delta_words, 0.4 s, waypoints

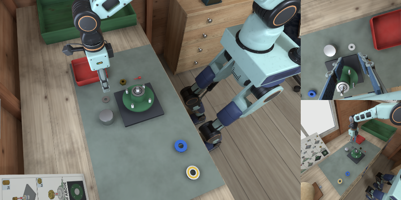R -158 603 449, -1 100 0, -36 0 93, 48. Base. Camera 748, 2 85 52, 100 -3 0

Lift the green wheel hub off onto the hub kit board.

R right 95 up 44 near 14 tipaway 0 open 28 B500500500
